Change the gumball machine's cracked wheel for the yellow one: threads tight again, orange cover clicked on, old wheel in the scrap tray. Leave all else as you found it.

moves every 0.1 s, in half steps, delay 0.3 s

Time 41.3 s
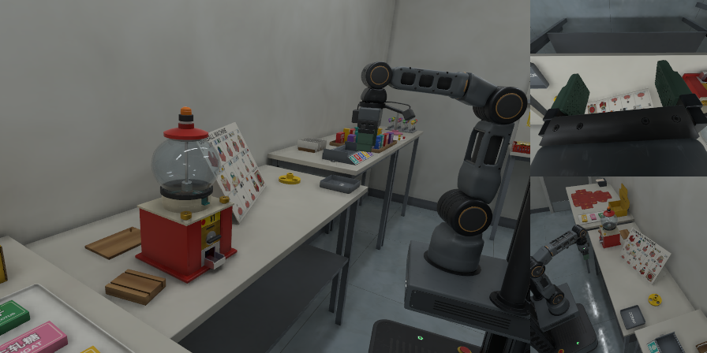C517 R572547495499600500460500408094e655512489

hold
R500496500
R500488500e500488500
R500478500e500476500
R500468500e500464500
R500458500e500458500
R500448500e497456500
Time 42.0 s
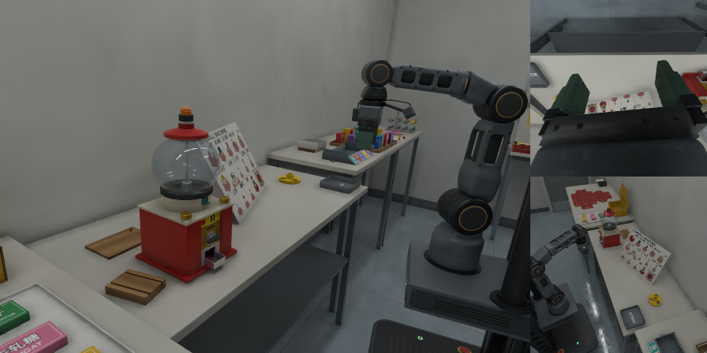C517 R572545495499600500460500408094e655512489

R500448500e497458500
R500456500e500460500
R500460500e500460500
R500458500e500460500
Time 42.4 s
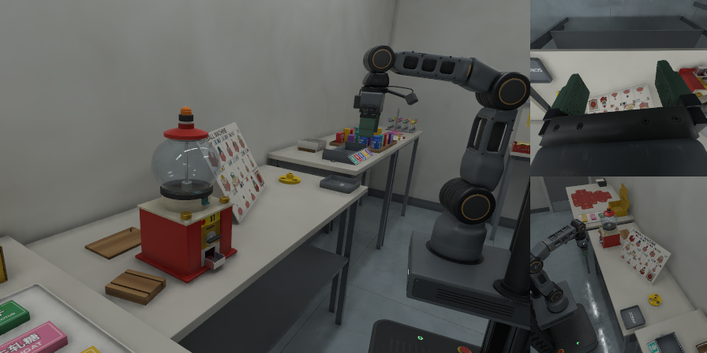C517 R572535495499600500460500408094e655503489

R500460500e500460500
R500460500e500458500
R500460500e500456500
R500458500e500456500
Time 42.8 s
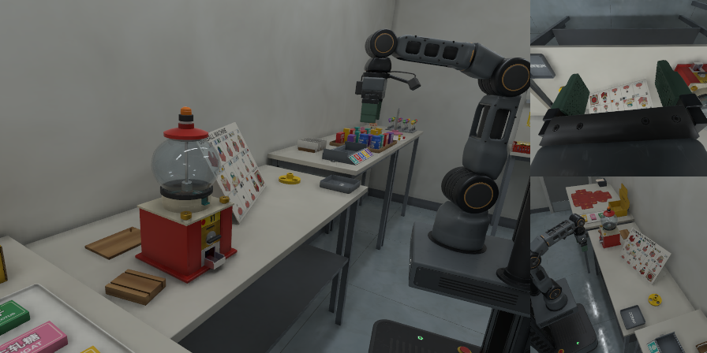C517 R572526495499600500460500408094e655495489

R500458500e500456500
R500454500e500456500
R500456500e500456500
R500456500e500456500
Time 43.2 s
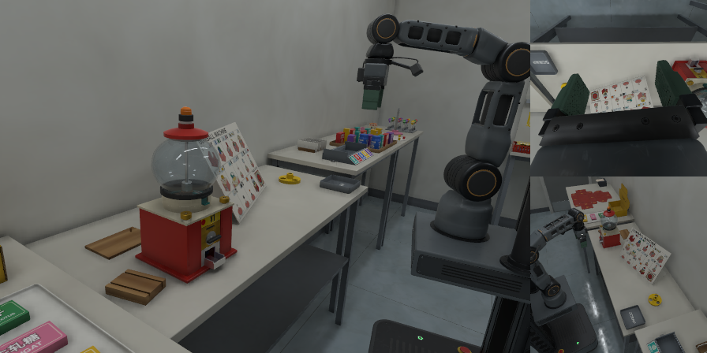C517 R572518495499600500460500408094e655486489

R500458500e500458500
R500458500e500458500
R500458500e500458500
R500462500e500458500
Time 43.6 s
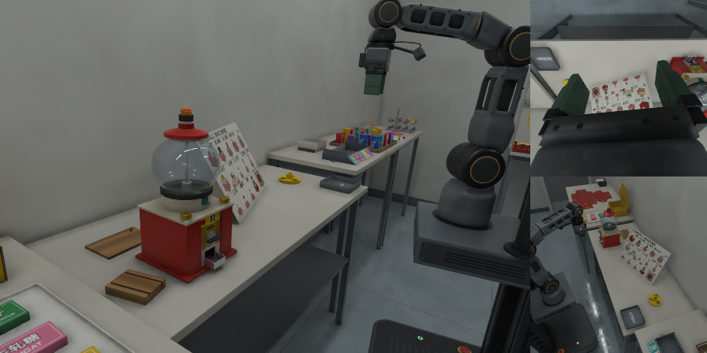C517 R572508495499600500460500408094e655476489

R500470500e503458500
R500480500e503468500
hold
hold
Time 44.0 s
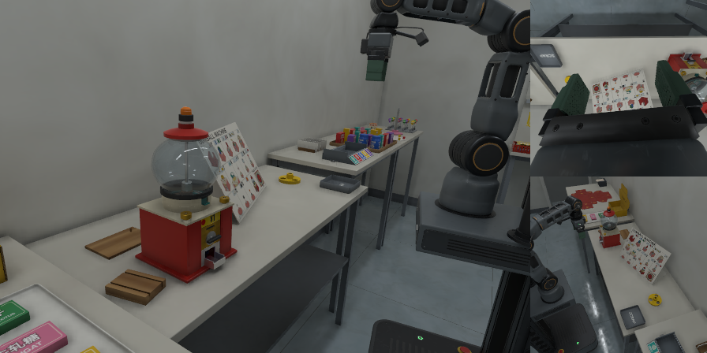C517 R572500495499600500460500408094e655467489

hold
hold
hold
hold
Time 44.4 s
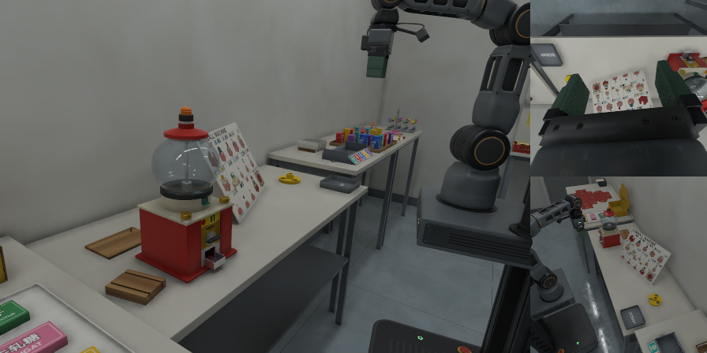C517 R572498495499600500460500408094e655463489

B502500505
B505500512
R499498502 B508500522
B511500530
R500500500 B515501538
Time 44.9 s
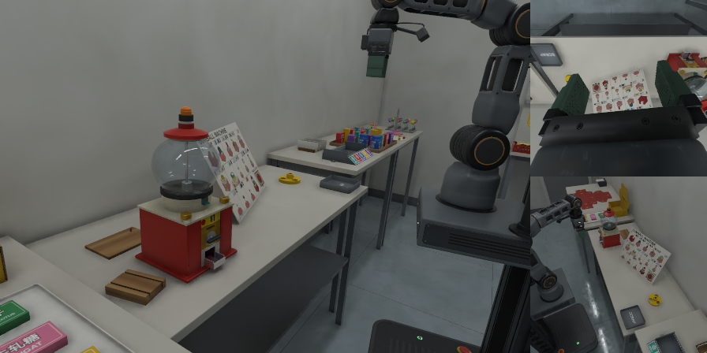C517 R572498494499600500461500408094e655463489

B518501545
R498500499 B520501552
B522501557
B525502565
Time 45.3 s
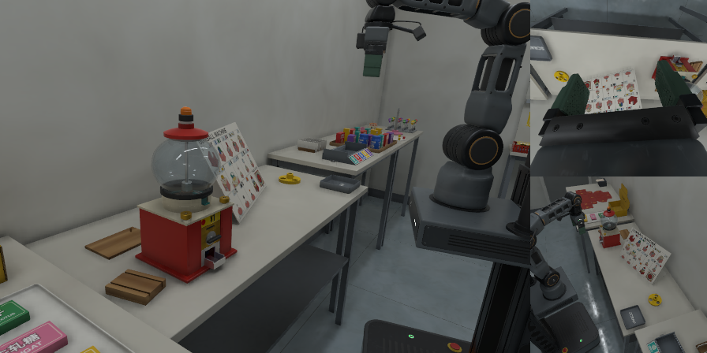C517 R566498488499600500469500405094e651463490

B527502570
B529502573
B531502576
B532502581
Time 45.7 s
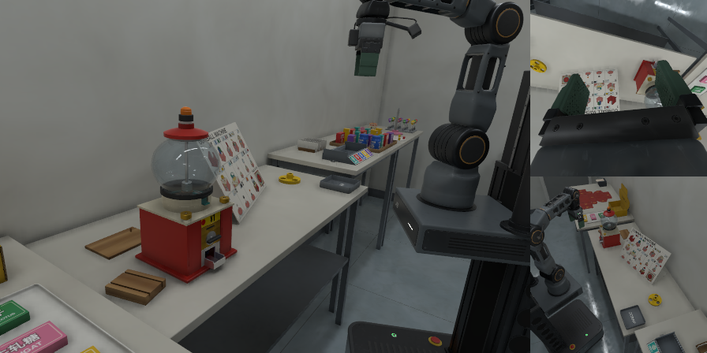C517 R558498474499600500487500401094e641463491

B533503584
R501500498 B533503584
B533503583
B533503583
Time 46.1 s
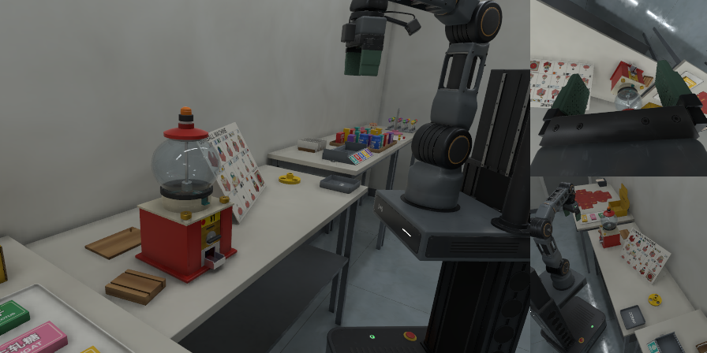C517 R550498454499600500510500400094e627463490

B533503582
B532503581
B531503578
B529502574
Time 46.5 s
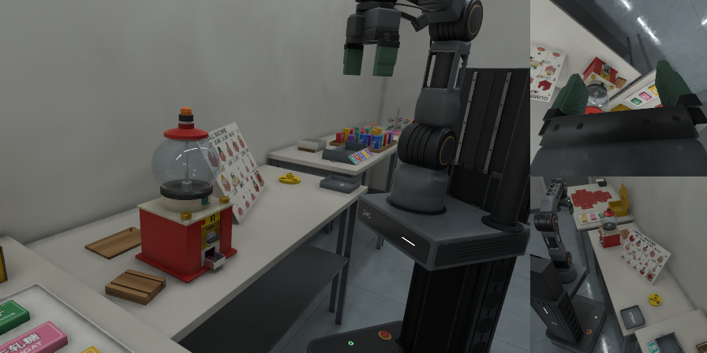C517 R548498431499600499534500406094e613463485

B528502569
B526502566
B523502560
B521502552
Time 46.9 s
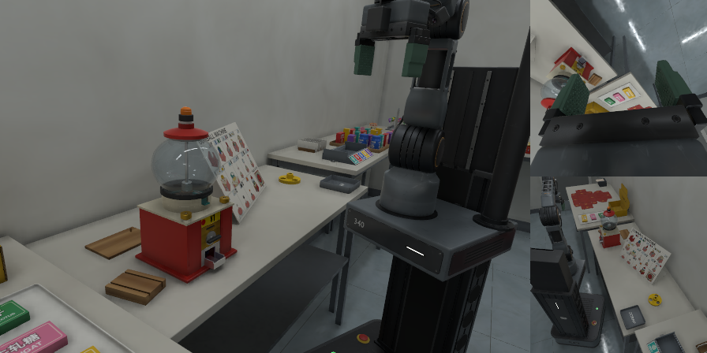C517 R550498410500600499555500416094e602463477

B518502545
B515501540
R499500502 B512501532
B509501525
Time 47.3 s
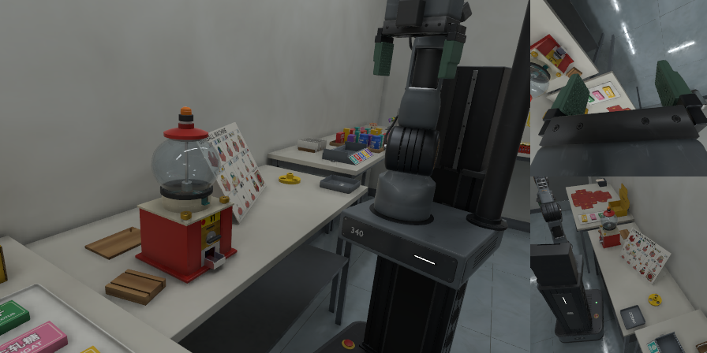C517 R555498395500600499568500427094e594463470

B506501516
B503501508
B501501500
B501501493
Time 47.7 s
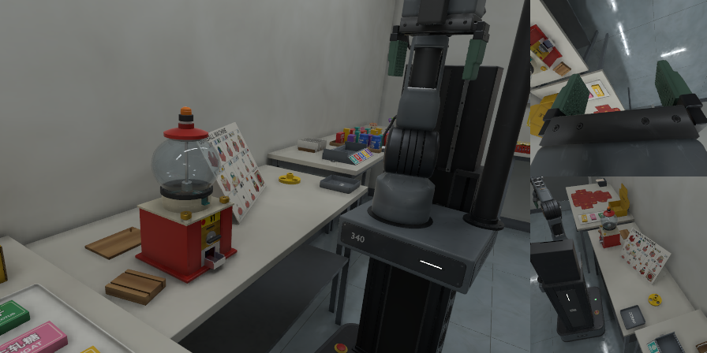C517 R559498387500600499574500433094e591463465

B503501484
B505501475
R497500500 B506501467
B507501459
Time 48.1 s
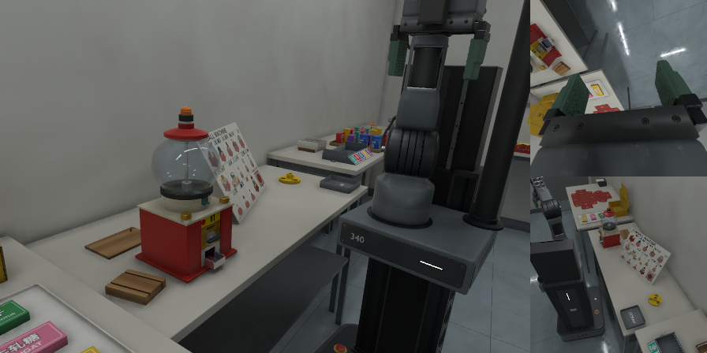C517 R558498387500600499574500433094e590463464

B508501452
B509500446
B511500439
B512500433
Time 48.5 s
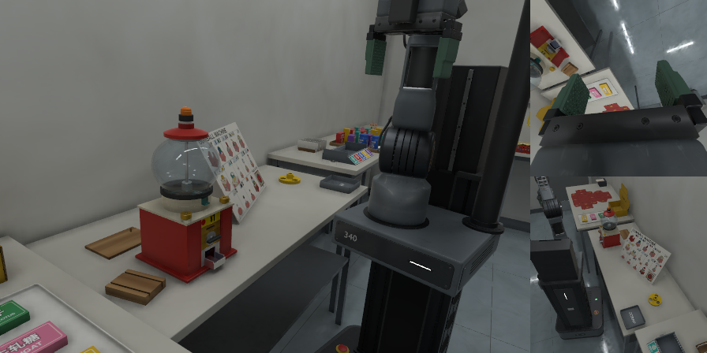C517 R548498390500600499567500426094e588463463

B513500426
R497500500 B514500421
B514500418
B515499413
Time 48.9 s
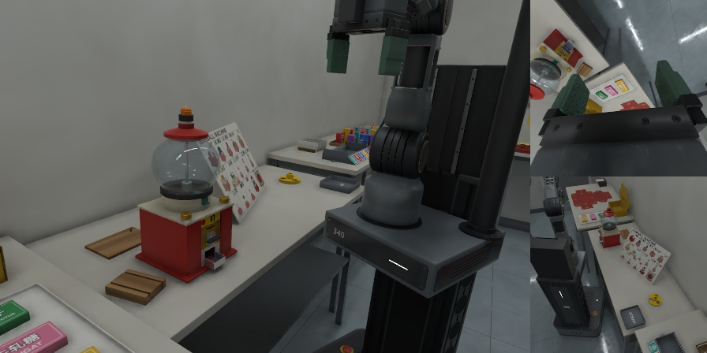C517 R532498396500600499554500416094e584463462

B516499409
B517499407
B516499407
B516499406
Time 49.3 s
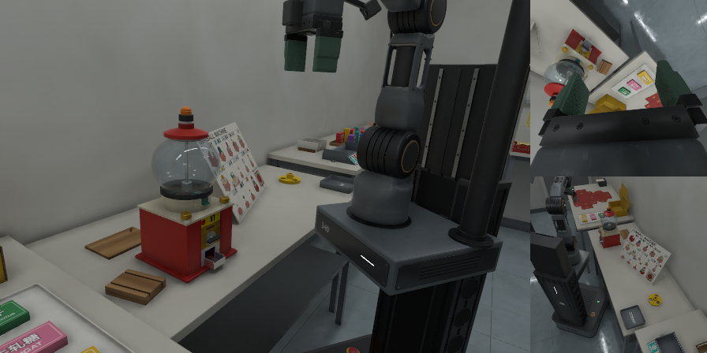C517 R513498409499600499533500406094e579463461

B516499407
B517499408
B516499409
B516499411
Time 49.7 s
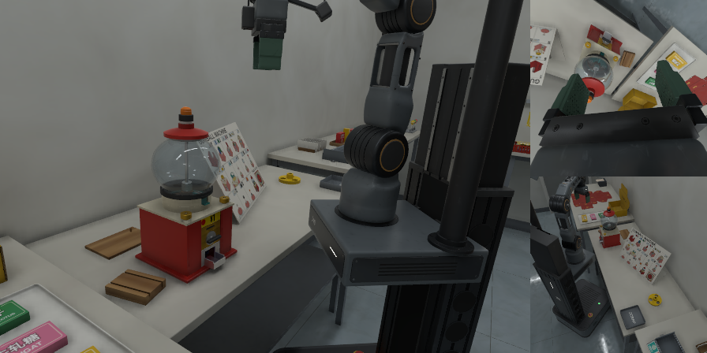C517 R496498428499600500508500400094e572463462

B515499415
B515499419
B514499423
B513499429
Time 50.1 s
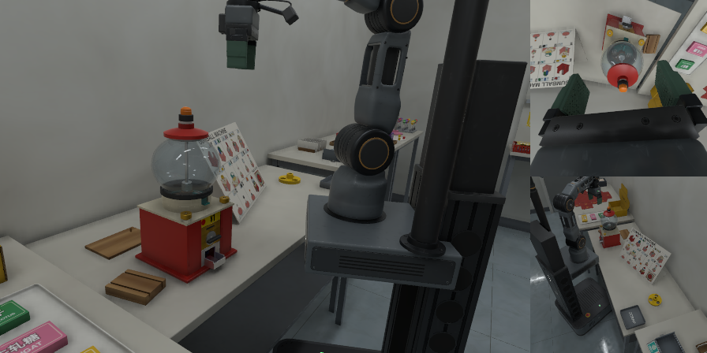C517 R484498450499600500484500401094e566463464

B512499434
B511499441
B509499448
R501500498 B508500455
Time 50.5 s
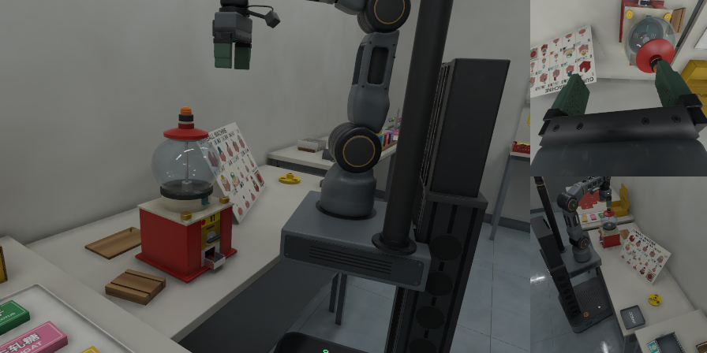C517 R478498470499600500464500407094e562463467

B507500464
B506500472
B504500479
B502500487
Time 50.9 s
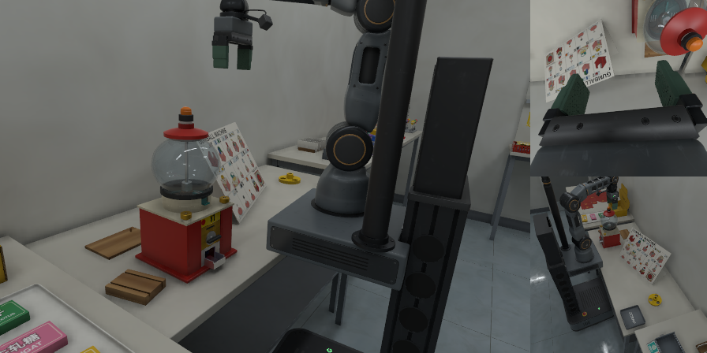C517 R477498484499600500451500413094e559463469

hold
R500500497
hold
R500500500
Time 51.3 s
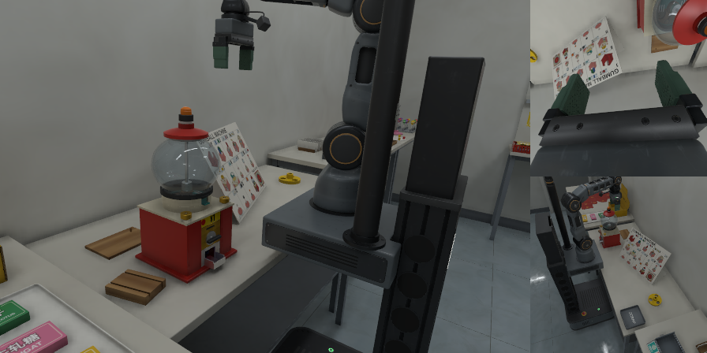C517 R477498490499600500446500416094e558463471

hold
hold
R491500488500502500460
R482500474500506500460
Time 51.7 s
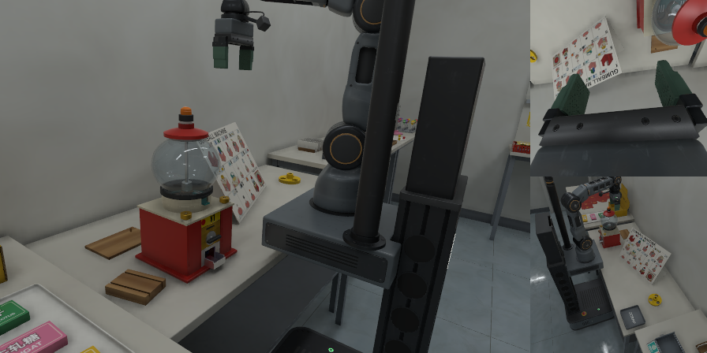C517 R477498490499600500446500416094e558463471

R469508455501512498460
R460516441500518500500
R451524429500522500460
R451528426500524500466
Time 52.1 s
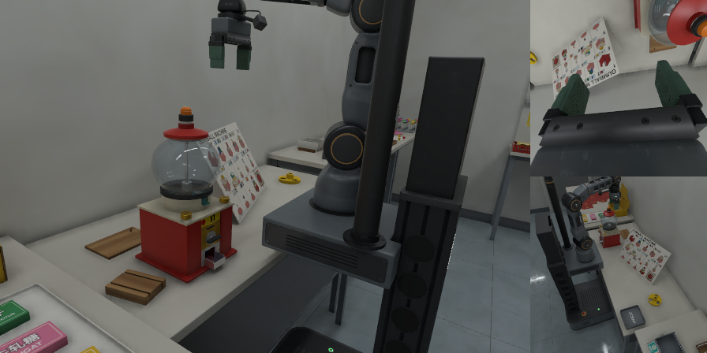C517 R475498486499600500444500417094e557463471

R449532422500526500500
R449532422499526502500
R451534426499524502500
R456532436499522502500
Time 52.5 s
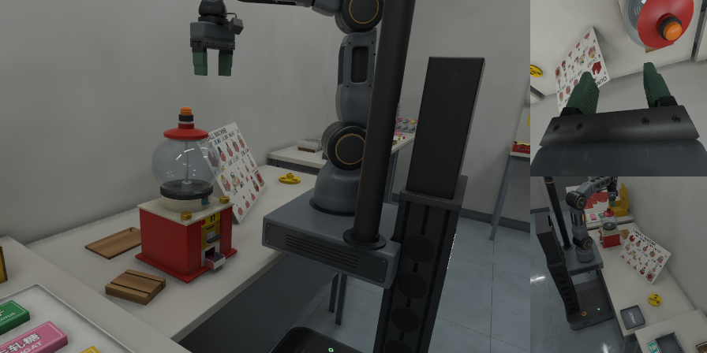C517 R465503471500600501431501428059e549463472

R467530451499514502500
R478522470499508502500
R490512487
hold
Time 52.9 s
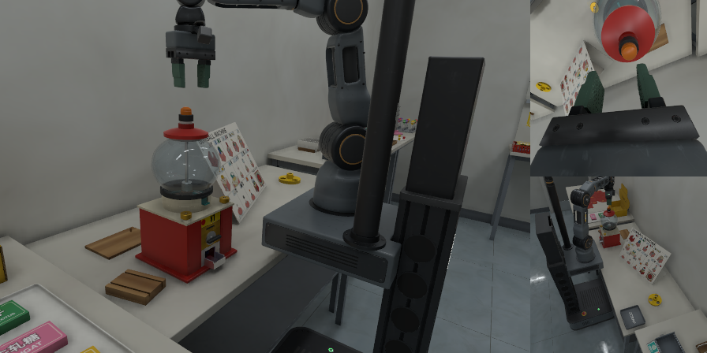C517 R455510456500600501420500440048e539464470

hold
hold
R500500500
R500502500
R502516501
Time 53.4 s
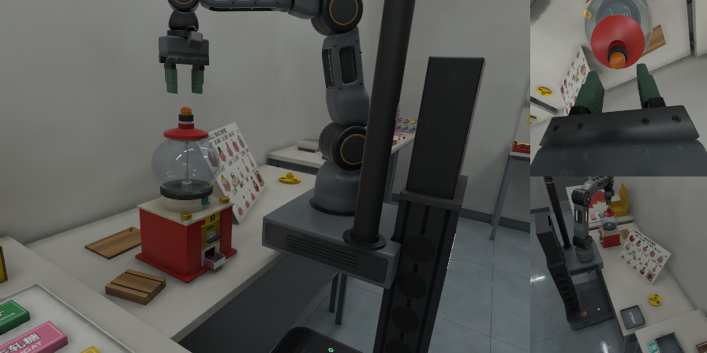C517 R453513454500600500418500442048e536465469

R503532500
R503542500
R502546501
R502544501
R500536500
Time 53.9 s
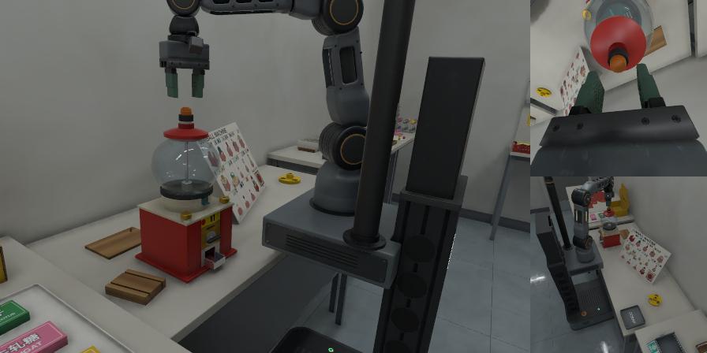C517 R453516454500600500418500442048e536465469

R500528500
R500522500
hold
hold
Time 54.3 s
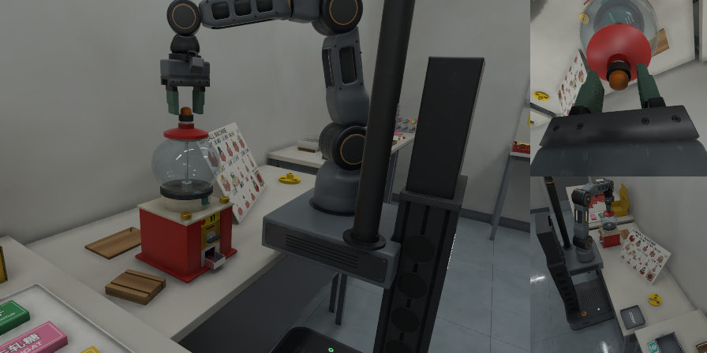C517 R453525454500600500418500442048e536465469

R500500500
R500500500498500499460
R500500500498500499460
R500500500500500500460
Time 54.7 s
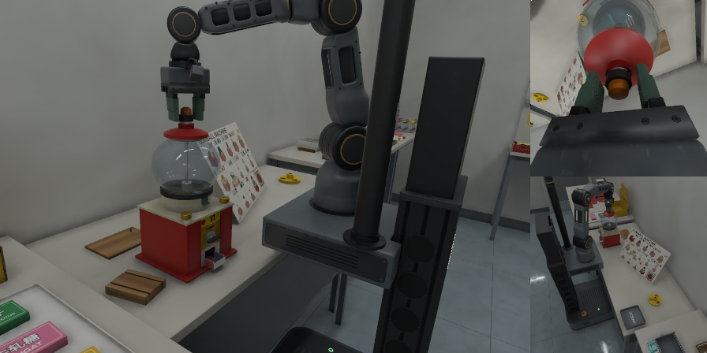C517 R453528454500600500418500442048e535465469

hold
R500500500500500500460
hold
hold
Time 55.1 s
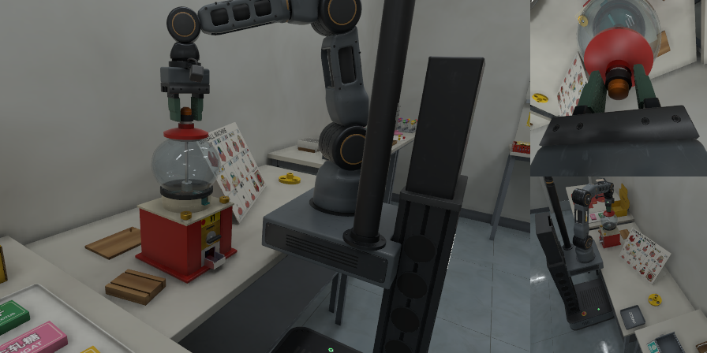C517 R453528454500600500419500442036e535465469

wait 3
R500500500500454500500
R500500500500408500500
R500500500500388500500
R500500500498390499500
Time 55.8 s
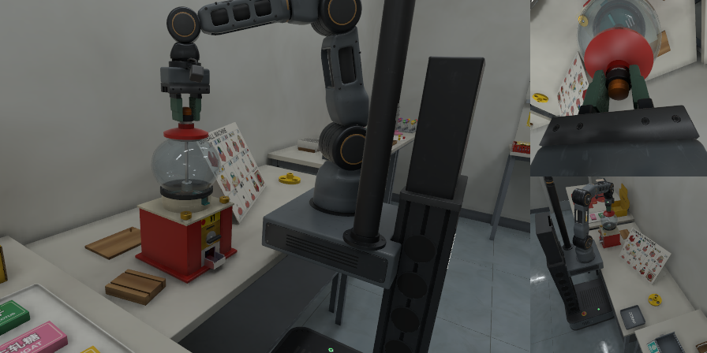C517 R453528454500600500420500440031e535465469

R500500500498388499500
R500500500498388499500
R500500500498388499500
R500500500498390499500
